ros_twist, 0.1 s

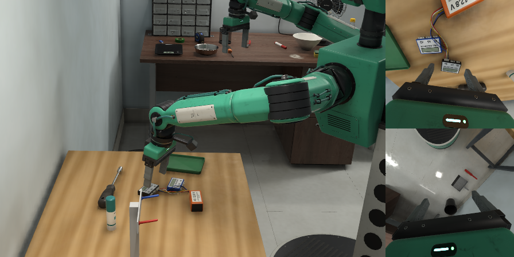R 576 39 281, 0 0 -100, 0 100 0, 110. L 334 690 59, 16 4 -99, -27 96 -1, 78. Camera -622 1587 821, 61 -67 -42, -73 -68 3

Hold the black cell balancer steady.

right_twist: {linear: {x: 0.000, y: 0.000, z: 0.000}, angular: {x: 0.00, y: 0.00, z: 0.00}}
right_gripper: {position: 0.110}
left_twist: {linear: {x: 0.016, y: 0.021, z: -0.100}, angular: {x: 0.00, y: 0.00, z: 0.00}}
left_gripper: {position: 0.078}
